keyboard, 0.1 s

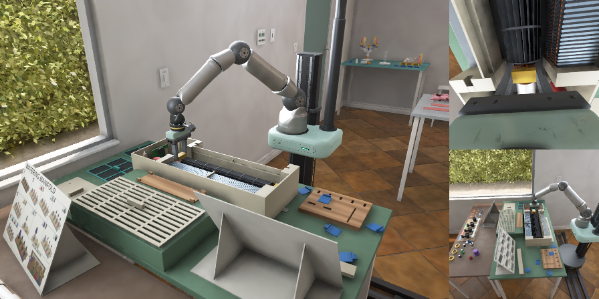R -210 591 1323, 0 100 1, -58 1 -82, 48. Base. Camera 688, -1 40 92, 100 2 0

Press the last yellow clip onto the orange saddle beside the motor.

> d1 f5 x10
